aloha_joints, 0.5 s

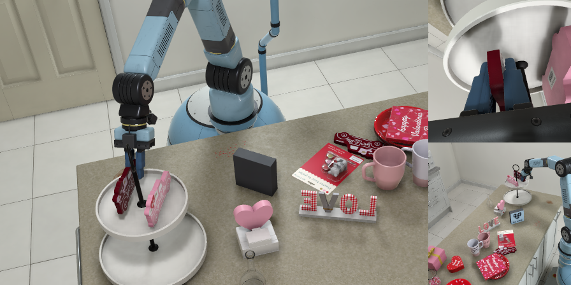R joints 40 15 7 97 5 41 -12, 749 -375 242, 43 -19 -88, 41 91 1, 16. Camera 1947 -305 1321, -76 9 -65, 20 97 -10
[0.692, 0.256, 0.116, 1.689, 0.085, 0.717, -0.215, 0.17]

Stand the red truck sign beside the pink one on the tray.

[0.674, 0.287, 0.113, 1.687, 0.072, 0.683, -0.200, 0.00]
